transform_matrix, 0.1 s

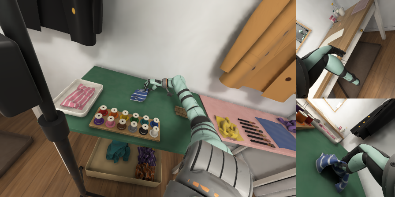R 490 -616 67, 42 20 -89, 81 37 46, 0, tips 12 28 104, 17 38 104, 4 37 103. L 666 220 168, 0 0 -100, -99 -16 0, 81, tips 13 10 103, 18 -89 104, 3 -89 105. Base. Head -55 30. Camera 212 -76 498, 31 -71 -63, -78 -57 26
right matrix: -0.421 0.806 0.416 0.490 0.907 0.369 0.204 -0.616 0.011 0.463 -0.886 0.067; gripper: 0.000; thumb: 0.012 0.028 0.104; index: 0.017 0.038 0.104; middle: 0.004 0.037 0.103
left matrix: 0.162 -0.987 -0.002 0.666 -0.987 -0.162 -0.002 0.220 0.002 0.002 -1.000 0.168; gripper: 0.081; thumb: 0.013 0.010 0.103; index: 0.018 -0.089 0.104; middle: 0.003 -0.089 0.105
base: 0.000 0.000 0.000
head: -0.961 0.522

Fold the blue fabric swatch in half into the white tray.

right matrix: -0.421 0.806 0.416 0.491 0.907 0.369 0.204 -0.617 0.011 0.463 -0.886 0.067; thumb: 0.015 0.052 0.093; index: 0.015 0.022 0.095; middle: 0.004 0.031 0.100
